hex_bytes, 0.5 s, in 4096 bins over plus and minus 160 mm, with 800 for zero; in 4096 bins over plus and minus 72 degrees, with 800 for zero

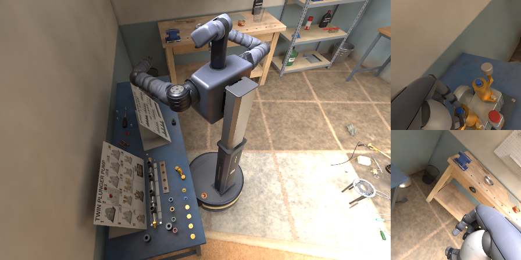R 97 726 1356, -1 100 1, -36 -1 93, 11, tips 14 29 125, 15 65 126, 6 43 74, -10 41 65, -22 39 60. L -457 897 1268, 5 99 16, 95 0 -30, 5, tips 15 -32 125, 16 -60 126, 7 -45 63, -10 -43 55, -22 -42 51. Base. Camera 1860, -3 77 63, 100 4 0

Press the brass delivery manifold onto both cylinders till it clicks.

800800800800800800E49800800800800800800800800800800800800800800800800800800800800800E2B7FD8238007F37D87FE80180B84D807825840808829848800800800
